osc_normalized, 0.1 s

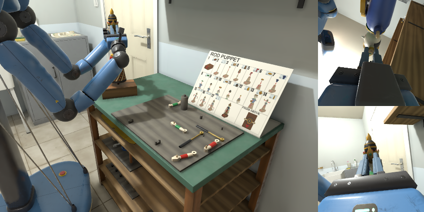R 491 103 376, 6 87 48, 100 -7 1, 16. L 497 201 374, -5 -88 48, 100 -6 0, 16. Base. Camera 312 -1044 520, 31 84 -45, 94 -34 0

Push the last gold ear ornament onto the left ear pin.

[-0.001, 0.009, 0.000, 0.000, 0.000, 0.000, 1.00, -0.004, -0.011, 0.000, 0.000, 0.000, 0.000, 1.00, 0.000, 0.000, 0.000]
